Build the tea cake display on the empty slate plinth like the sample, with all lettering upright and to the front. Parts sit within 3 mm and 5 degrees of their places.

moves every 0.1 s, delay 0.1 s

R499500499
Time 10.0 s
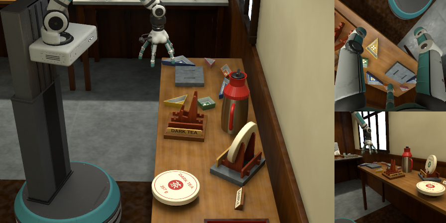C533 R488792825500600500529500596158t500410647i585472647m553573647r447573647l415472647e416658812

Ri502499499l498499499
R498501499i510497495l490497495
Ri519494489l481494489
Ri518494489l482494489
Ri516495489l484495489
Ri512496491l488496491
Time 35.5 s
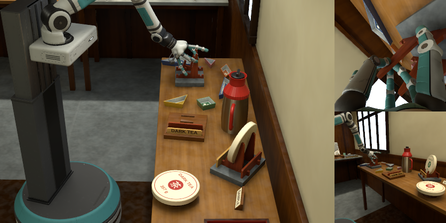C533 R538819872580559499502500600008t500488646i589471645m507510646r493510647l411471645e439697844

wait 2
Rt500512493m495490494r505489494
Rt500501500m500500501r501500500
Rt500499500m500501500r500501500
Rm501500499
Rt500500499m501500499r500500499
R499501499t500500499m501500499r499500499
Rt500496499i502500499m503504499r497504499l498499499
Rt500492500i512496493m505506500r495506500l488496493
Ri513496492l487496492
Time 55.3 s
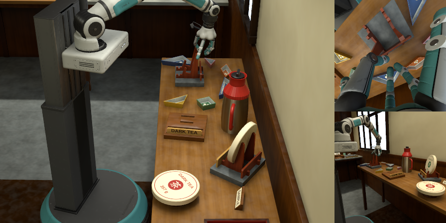C533 R548805878487599501599513501020t500482646i613463629m510514647r489515647l387464629e479696827

R493474452500488503500t500489500m507509500r494509500
R491480445501486503500t500489500m507510500r493510500
R490484441501486504500t500489500m507510500r493510500
R490487440501487504500t500489500m507510500r493510500
R489491440502487504500t500489500m507510500r493510500
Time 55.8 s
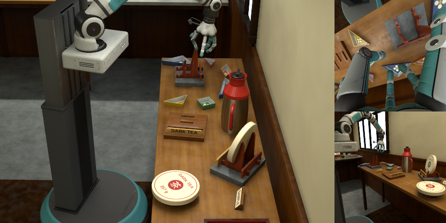C533 R544793853481598499596518522048t500468646i613463629m518525646r482526646l387464629e476682815

R489493440503487504500t500489500m507510500r493510500
R490495439503488504500t500489500m507510500r493510500
R490498439504489504500t500489500m507510500r493510500
R490501439504489503500t500489500m507510500r493509500
R490502439504490503500t500488500m507510500r493509500
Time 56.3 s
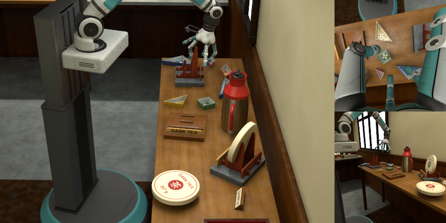C533 R538789816474597501585522547086t500449646i613463629m530541647r470541647l387464629e472671796

R489504440505490502500t500488500m507510500r493510500
R489506440506490502500t500489500m507509500r493510500
R490508440506491502500t500489500m507509500r493510500
R490510440505491501500t500489500m507509500r493510500
R489511440506491500500t500489500m507510500r493509500
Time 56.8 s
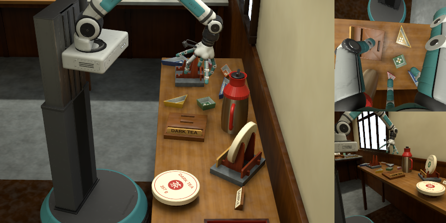C533 R533792782469595507574519564122t500431646i613463629m540555647r460556647l387464629e472670780

R489512441506492500500t500489500m507510500r493509500
R490514441506492499500t500490501m507510500r493509500
R490514441506492498500t500491501m507509500r493509500
R489515441506492497500t500493500m505507500r495507500
R490516441506491497500t500494500
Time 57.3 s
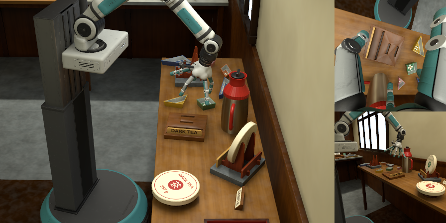C533 R528800750470594514563509577158t500414647i613463629m552571647r449571647l387464629e473675763

R490517442505491496500t500497499
R490517442504491495500
R489517442504490495500
R489517442504490494500
R490517442503490493500
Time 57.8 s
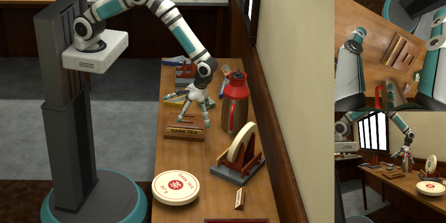C533 R522809717474595519548495588158t500410646i613463629m553573647r447573647l387464629e472685744

R490517442502489493500
R490518443501488493500
R489518443500488492500
R489516443499488492500
R490515443498487492500
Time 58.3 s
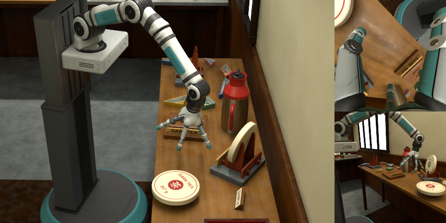C533 R517818684484597518526486596158t500410646i613463629m553573647r447573647l387464629e468698728

R490515443497486492500
R490515442496485492500
R490514442495485493500
R490512444494485493500
R491510450493486494500
